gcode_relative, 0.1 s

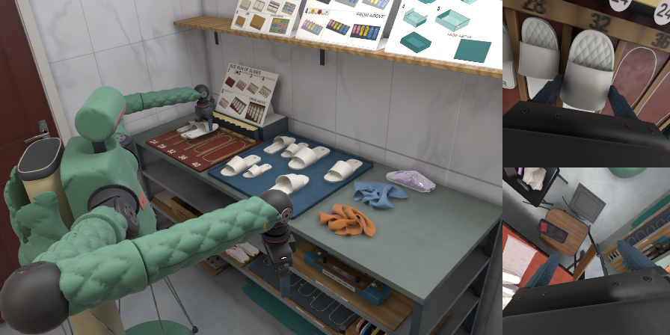R 491 -552 276, 0 0 -100, 0 100 0, 110. L 489 938 74, -1 0 -100, 49 -87 0, 83. Base. Camera 296 -1325 1043, 17 86 -49, 97 -23 -8

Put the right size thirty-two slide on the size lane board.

T2 G91 G1 X0.1 Y-0.3 Z-1.2 A0.0 B0.0 C0.0 S75.0
